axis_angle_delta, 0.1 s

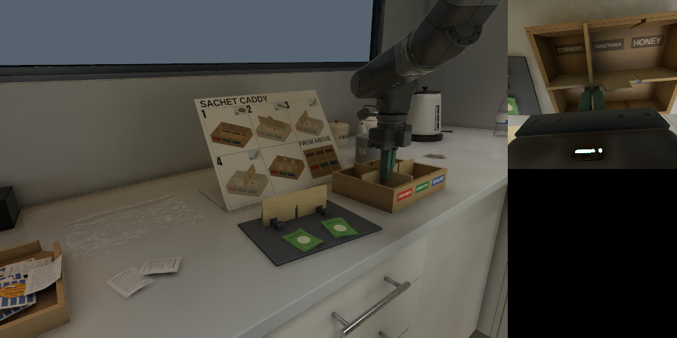R 311 -506 961, 0 0 -100, -50 -87 0, 4. Base. Camera 286 269 1203, 44 -85 -29, -89 -45 -5

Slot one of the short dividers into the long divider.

position: 0.0 0.0 -0.1; rotation: 0.63 0.47 -0.62 0.1; gripper: 1.6
